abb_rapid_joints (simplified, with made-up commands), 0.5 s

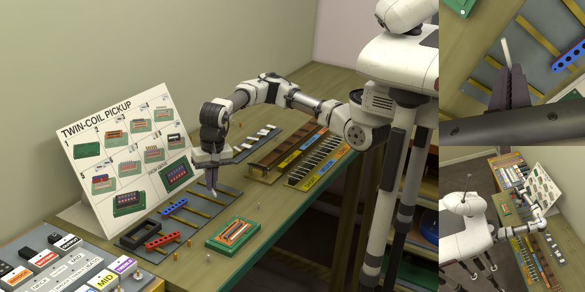R joints 15 94 -83 113 -84 95 -44, 578 301 84, 0 0 -100, 60 80 0, 3. Torso joints 661. Base. Camera -175 1440 910, 48 -75 -45, -83 -55 3
MoveAbsJ [15.0,93.9,-82.7,112.9,-83.7,95.1,-44.4], v10, fine, tool0;
g_MoveTo 3.2;
Set_torso [661.0];
Set_base [0.0,0.0,0.0];

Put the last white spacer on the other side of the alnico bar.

MoveAbsJ [7.7,96.0,-83.5,114.7,-81.9,93.2,-12.1], v150, fine, tool0;
g_MoveTo 0.3;
